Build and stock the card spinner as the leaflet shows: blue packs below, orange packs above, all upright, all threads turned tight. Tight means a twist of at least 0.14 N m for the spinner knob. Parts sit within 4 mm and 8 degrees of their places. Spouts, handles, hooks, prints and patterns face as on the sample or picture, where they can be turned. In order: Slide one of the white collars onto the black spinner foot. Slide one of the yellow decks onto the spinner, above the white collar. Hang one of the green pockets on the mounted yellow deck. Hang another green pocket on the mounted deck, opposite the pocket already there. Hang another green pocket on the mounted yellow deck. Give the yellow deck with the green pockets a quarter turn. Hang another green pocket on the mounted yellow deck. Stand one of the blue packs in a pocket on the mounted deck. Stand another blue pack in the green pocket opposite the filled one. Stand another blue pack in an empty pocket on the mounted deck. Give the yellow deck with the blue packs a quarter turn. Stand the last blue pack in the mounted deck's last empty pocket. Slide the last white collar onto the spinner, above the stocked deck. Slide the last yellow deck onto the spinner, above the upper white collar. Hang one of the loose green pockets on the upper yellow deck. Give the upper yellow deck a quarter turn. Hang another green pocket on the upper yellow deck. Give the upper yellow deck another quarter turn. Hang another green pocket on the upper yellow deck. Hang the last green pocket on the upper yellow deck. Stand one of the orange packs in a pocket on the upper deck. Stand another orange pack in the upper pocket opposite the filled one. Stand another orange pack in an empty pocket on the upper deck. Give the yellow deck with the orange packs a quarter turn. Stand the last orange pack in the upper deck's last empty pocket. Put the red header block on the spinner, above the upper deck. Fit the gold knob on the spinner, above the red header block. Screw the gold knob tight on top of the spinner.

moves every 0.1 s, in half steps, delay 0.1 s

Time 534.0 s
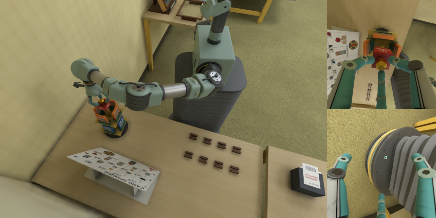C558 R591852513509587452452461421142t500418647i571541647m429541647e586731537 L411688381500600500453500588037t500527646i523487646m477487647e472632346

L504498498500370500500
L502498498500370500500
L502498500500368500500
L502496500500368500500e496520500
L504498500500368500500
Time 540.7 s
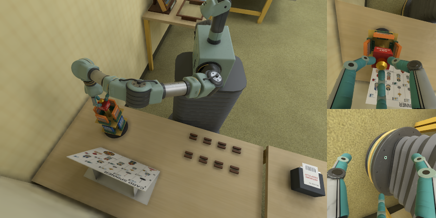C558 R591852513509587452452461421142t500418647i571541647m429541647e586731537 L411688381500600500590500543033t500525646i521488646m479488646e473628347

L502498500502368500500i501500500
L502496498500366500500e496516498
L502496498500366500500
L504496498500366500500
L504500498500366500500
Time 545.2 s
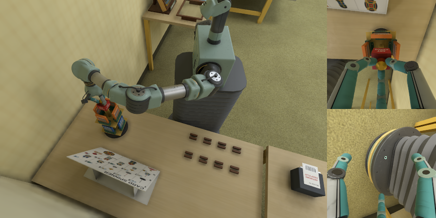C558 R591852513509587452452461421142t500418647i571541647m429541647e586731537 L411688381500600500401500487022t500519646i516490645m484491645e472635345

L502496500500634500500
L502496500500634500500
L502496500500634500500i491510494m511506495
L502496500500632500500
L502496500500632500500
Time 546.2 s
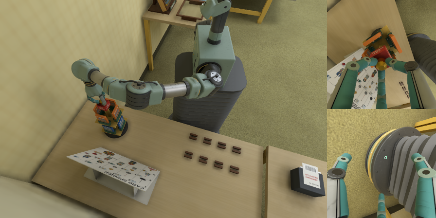C558 R591852513509587452452461421142t500418647i571541647m429541647e586731537 L411688381500600500540500592022t500519646i516490645m484491645e472630346

L502496500500634500500
L502496500500608500500
L502496500500564500500
hold
hold
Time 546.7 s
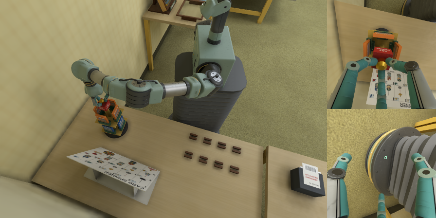C558 R591852513509587452452461421142t500418647i571541647m429541647e586731537 L411688381500600500594500535022t500519646i516490645m484491645e473628347

hold
Lt500493497i493507496m509504496
Lt500498499i498503499m503501499
Lt500501500i501500500m499500500
Lt500502500i502499500m498499500
Lt500503500i503498500m497498500
hold
Li501499500
Lt500502500i502499500m499499500
L504498498500492500500m498499500
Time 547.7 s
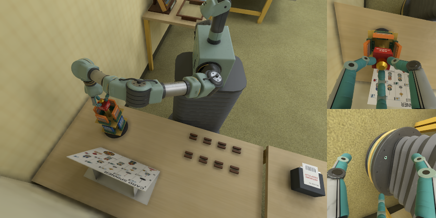C558 R591852513509587452452461421142t500418647i571541647m429541647e586731537 L411688381500600500594500535030t500524646i520488646m480489646e473628347

L504498498500452500500i502499501m498499501
L502498498500406500500t500501500e496516498
L502498500500374500500
L502498500502364500500
L502498498502362502500
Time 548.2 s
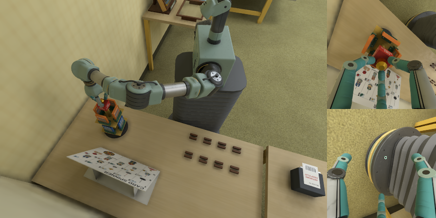C558 R591852513509587452452461421142t500418647i571541647m429541647e586731537 L411688381500600500550500586035t500525646i522487647m478487647e472630346

L504498498500362500500
L504498500500362500500
L502496500500364500500
L502496500500364500500
L502498498500362500500
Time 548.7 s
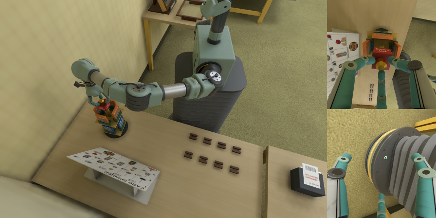C558 R591852513509587452452461421142t500418647i571541647m429541647e586731537 L411688381500600500456500590035t500525646i522487647m478487647e472632346

L504498500500362500500
L504498498500362500500
L502496500500364500500
L502498498500362500500
L502498500500362500500
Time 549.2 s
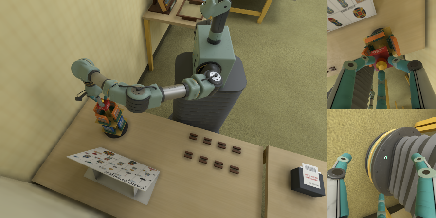C558 R591852513509587452452461421142t500418647i571541647m429541647e586731537 L411688381500600500400500492035t500525646i522487647m478487647e471635345

L502498498500362500500
L502498500500364500500
L502498498500364500500
L504498500500362500500
L504498498500362500500e494522502
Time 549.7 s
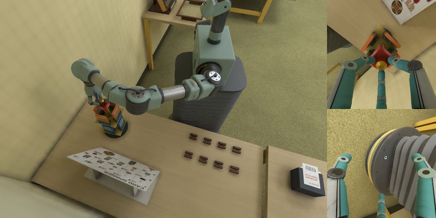C558 R591852513509587452452461421142t500418647i571541647m429541647e586731537 L411688381500600500460500408035t500526646i522487647m478487647e471638345

L504496500500362500500
L502498498500362500500
L502496500500362500500
L502498500500372500500
L502498500500412500500
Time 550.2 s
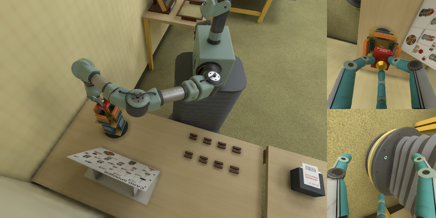C558 R591852513509587452452461421142t500418647i571541647m429541647e586731537 L411688381500600500562500422035t500526646i522487647m478487647e470642345

L502498498500458500500
hold
hold
L502498500500500502500
hold
hold
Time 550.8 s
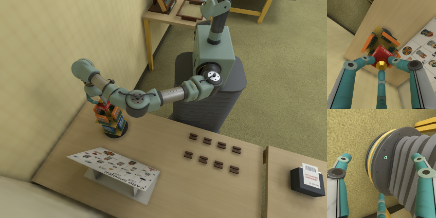C558 R591852513509587452452461421142t500418647i571541647m429541647e586731537 L411688381500600500576500435035t500526646i522487647m478487647e470643345

Lt500497500i497502500m504502500
Lt500489500i490506500m510506500
Lt500497500i498501499m502501499
Lt500495498i492505496m508505496
Lt500490494i486508491m514508491
